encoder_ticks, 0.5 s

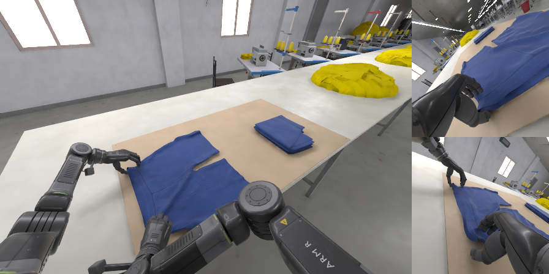R joints 70 -22 -118 97 -163 96 -48, 272 236 27, 23 28 -93, 96 6 26, 48, tips 15 15 124, 21 79 125, 4 79 125, -13 79 122, -28 80 109. L joints 36 42 0 49 84 -79 -79, 529 468 25, 17 -19 -97, -65 72 -26, 47, tips 15 -16 125, 21 -78 126, 4 -78 125, -12 -78 122, -28 -80 109. Torso joints 312. Base. Head 10 36. Camera 91 19 611, 78 14 -61, 17 -98 0
2841,1793,705,3152,189,3135,1503,48,15,15,124,21,79,125,4,79,125,-13,79,122,-28,80,109,2462,2528,2048,2601,3002,1150,1150,47,15,-16,125,21,-78,126,4,-78,125,-12,-78,122,-28,-80,109,312,0,0,2048,2162,2457

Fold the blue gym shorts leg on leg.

2842,1795,703,3152,188,3133,1504,48,15,15,124,21,78,126,4,78,126,-13,79,122,-28,80,109,2462,2528,2048,2601,3002,1150,1150,47,15,-15,125,21,-78,126,4,-78,125,-12,-79,122,-27,-81,109,312,0,0,2048,2161,2457
